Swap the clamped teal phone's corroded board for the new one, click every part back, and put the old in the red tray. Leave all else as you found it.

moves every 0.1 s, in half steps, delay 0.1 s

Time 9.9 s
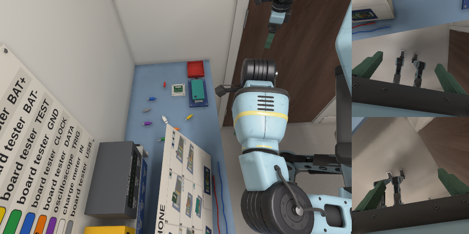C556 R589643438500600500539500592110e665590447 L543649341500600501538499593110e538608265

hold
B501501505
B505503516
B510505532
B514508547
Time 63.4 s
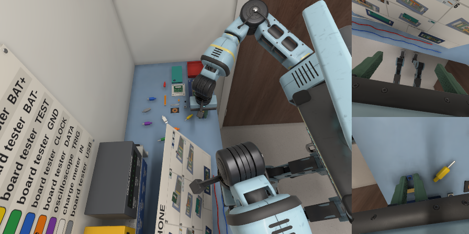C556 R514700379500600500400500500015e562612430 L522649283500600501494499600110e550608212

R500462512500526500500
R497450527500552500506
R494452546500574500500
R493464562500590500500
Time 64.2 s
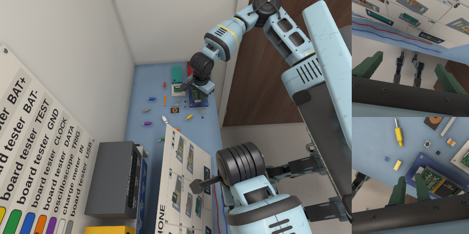C556 R512687400499600500453500588021e575610438 L522649283500600501494499600110e550608212

R494518553501582498500e512510510
R496522536500566500500e504508505
R498522518500538500500e501506503
R498518506e497504501
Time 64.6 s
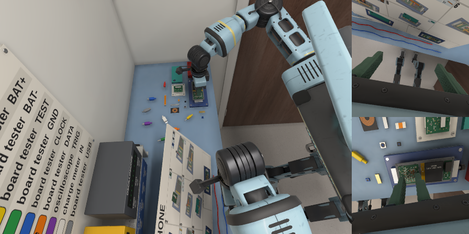C556 R511691409500600500500500600021e577612440 L522649283500600501494499600110e550608212

R500512500e496504499
R498506499
R500504500
R500502500500500500479
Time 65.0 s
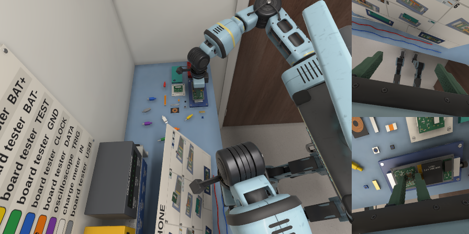C556 R511693409500600500500500600021e576613440 L522649283500600501494499600110e550608212

hold
hold
hold
hold
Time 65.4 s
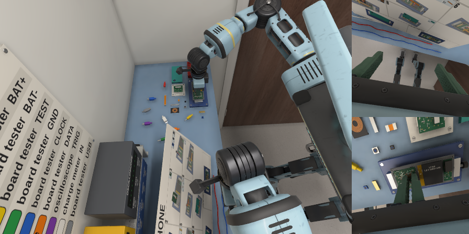C556 R511693409500600500500500600007e576613440 L522649283500600501494499600110e550608212

hold
R500488500
R501478503
R501476513
R500480529
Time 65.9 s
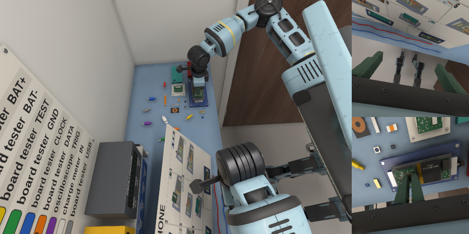C556 R511689410500600500500500600007e578612440 L522649283500600501494499600110e550608212

R499486552
R498488573
R500492591
R501496601
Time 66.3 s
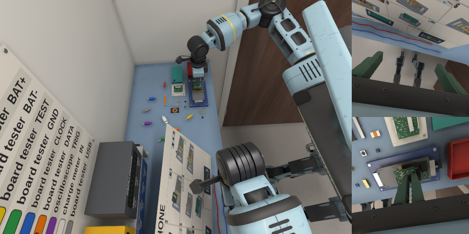C556 R511687427500600499500501600007e583616444 L522649283500600501494499600110e550608212

R500500605502498501500
R499504603
R500508594
R499512581
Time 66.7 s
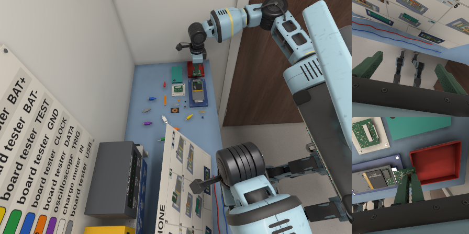C556 R511688446500600499499501600007e587621447 L522649283500600501494499600110e550608212

R498518561
R498520539
R500512519
hold
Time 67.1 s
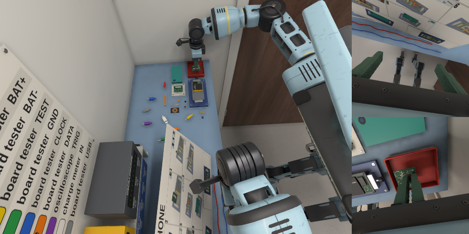C556 R511691455500600500499500600007e587622447 L522649283500600501494499600110e550608212

hold
hold
R498512499500502500500
R497526498
R498530499500502500500
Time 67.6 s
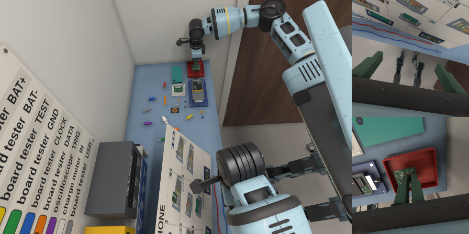C556 R511693455500600500500500600007e586623447 L522649283500600501494499600110e550608212

R498526499
R500522500
R500518500
hold
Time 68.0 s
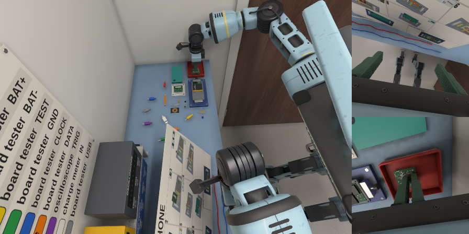C556 R511698455500600500500500600007e585624447 L522649283500600501494499600110e550608212

hold
hold
R500500500500500500510
R500500500500500500509
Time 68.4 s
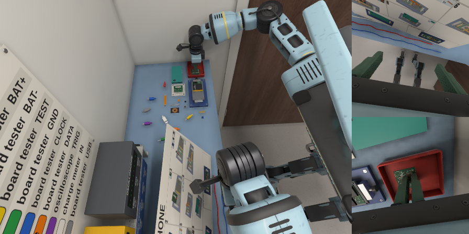C556 R511699455500600500500500600015e585624447 L522649283500600501494499600110e550608212

hold
hold
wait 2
R500480500
R498462499
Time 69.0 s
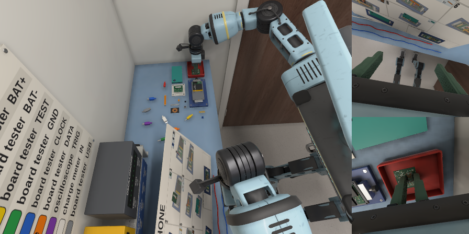C556 R511699455500600500500500600016e585624447 L522649283500600501494499600110e550608212

R490456486
R480462472
R463470454
R449478435
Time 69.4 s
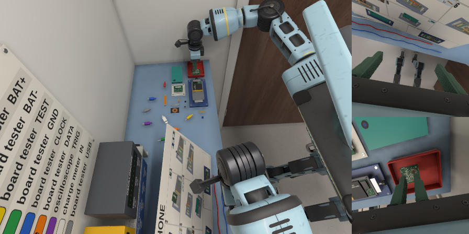C556 R508690451499600500501500600016e582619444 L522649283500600501494499600110e550608212

R440488424
R436496419
R437506420498498499500
R442514428
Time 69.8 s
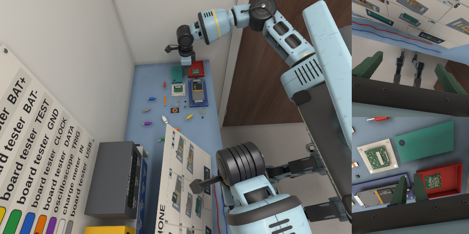C556 R493688433500600500500500600016e567614435 L522649283500600501494499600110e550608212

R457522445
R474526464
R488518482
R496506495
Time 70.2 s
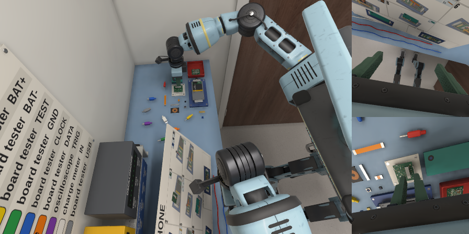C556 R487692425501600500500500600016e560615429 L522649283500600501494499600110e550608212

hold
hold
R499514502
R499526502
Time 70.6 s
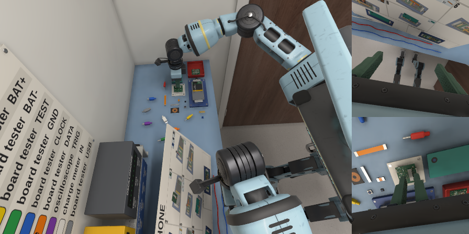C556 R486693425500600500500500600016e559616429 L522649283500600501494499600110e550608212

R499524502500502500500
R499512502
hold
hold
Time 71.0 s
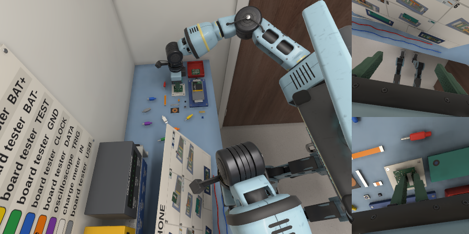C556 R486697425500600500501500600016e559617429 L522649283500600501494499600110e550608212

R500500500500500500484
hold
hold
hold
hold
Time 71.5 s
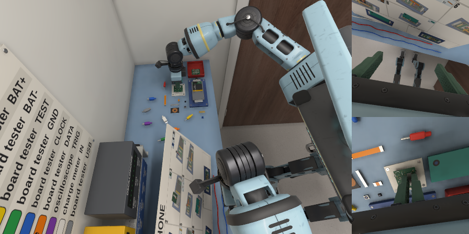C556 R486697425500600500501500600007e559617429 L522649283500600501494499600110e550608212

hold
R500492500
R503480499
R515466491
R532456480
R555460464
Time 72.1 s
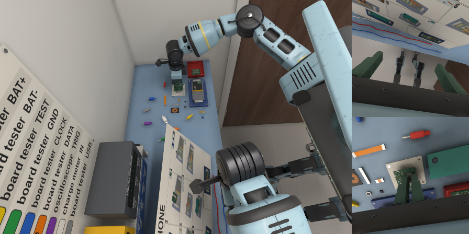C556 R489691423500600500501500600007e563613431 L522649283500600501494499600110e550608212

R571474454500498500500
R578492451
R578504451
R562516460
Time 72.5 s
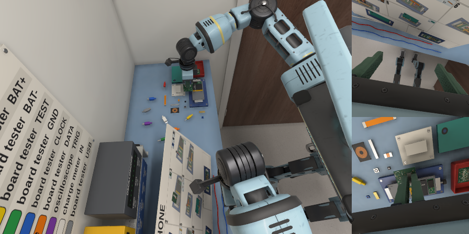C556 R503687414499600500500500600007e574610437 L522649283500600501494499600110e550608212

R542524473
R522524485
R508518496
R501510498
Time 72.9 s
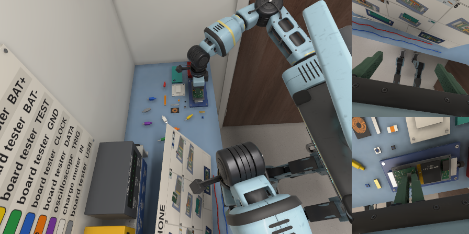C556 R511692409500600500500500600007e577611439 L522649283500600501494499600110e550608212

hold
hold
hold
R499502502
R499504502
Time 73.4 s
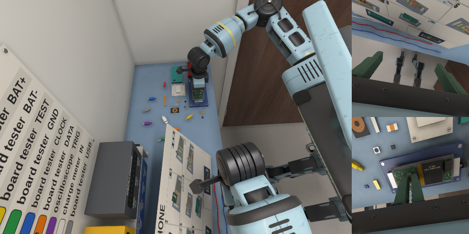C556 R511693408500600500500500600007e576611439 L522649283500600501494499600110e550608212

R497504501
R498502499
R499500497
R501500498
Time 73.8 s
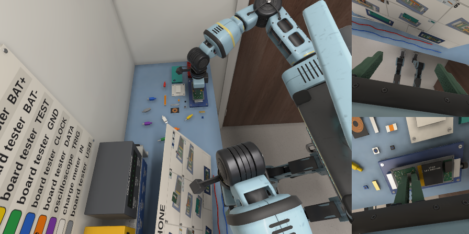C556 R511693408500600500500500600007e576611439 L522649283500600501494499600110e550608212

R502500501
hold
R499500502
hold
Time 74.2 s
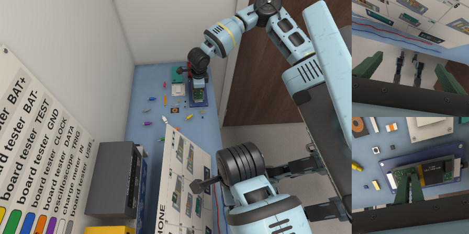C556 R511693409500600500500500600007e576611439 L522649283500600501494499600110e550608212

R498502499
hold
R500504500
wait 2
R500502500
R500500500500500500510
R500500500500500500507
hold
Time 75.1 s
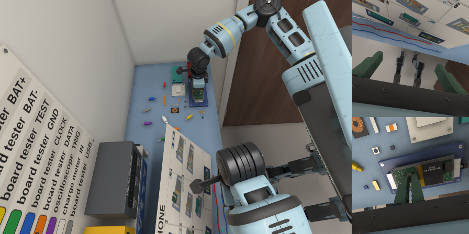C556 R511693409500600500500500600016e576611439 L522649283500600501494499600110e550608212

hold
hold
hold
R500490500
R501480496
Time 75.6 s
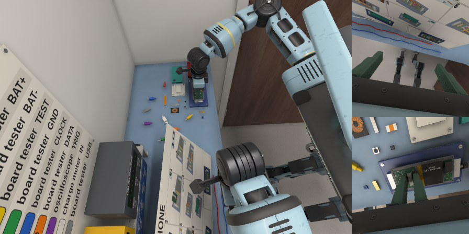C556 R511692409500600500500500600014e576611439 L522649283500600501494499600110e550608212

R503474481
R505476460500500500503
R505484434
R510496413
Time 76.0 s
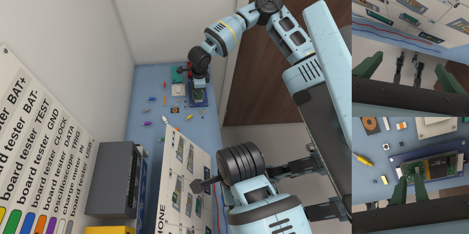C556 R512688398500600500500500600017e575607436 L522649283500600501494499600110e550608212

R511508404
R512520405
R510538423
R508546448
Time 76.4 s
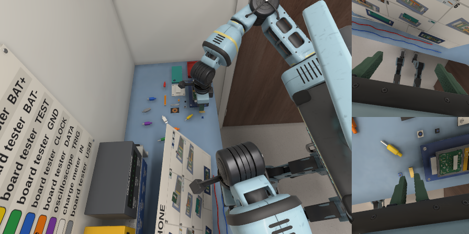C556 R514694380500600500500500600017e565602427 L522649283500600501494499600110e550608212

R503534473
hold
hold
hold
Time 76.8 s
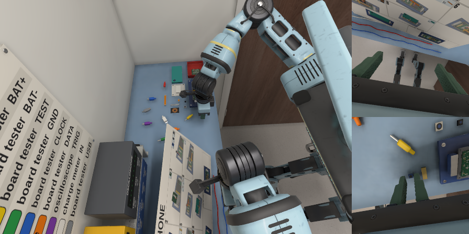C556 R514696378500600500500500600017e562603425 L522649283500600501494499600110e550608212

R500512500
R499522502
R499520502
R497510501
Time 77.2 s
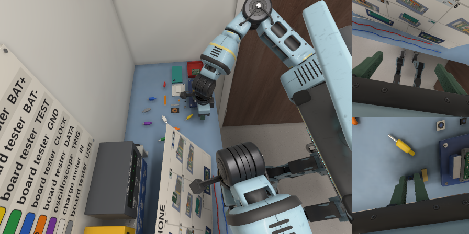C556 R514700378500600500500500600017e561605424 L522649283500600501494499600110e550608212

R500504500
hold
R500502500500500500483
hold
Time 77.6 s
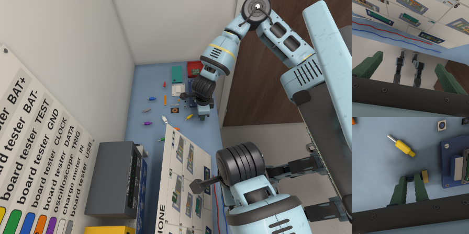C556 R514700378500600500500500600014e560605424 L522649283500600501494499600110e550608212

R500500500
hold
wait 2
R500492500
R501478503
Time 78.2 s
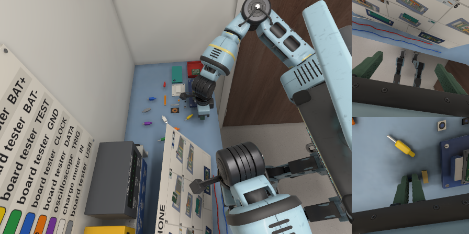C556 R514700378500600500500500600009e561605424 L522649283500600501494499600110e550608212

R500458514
R501442532
R500448555
R499464574
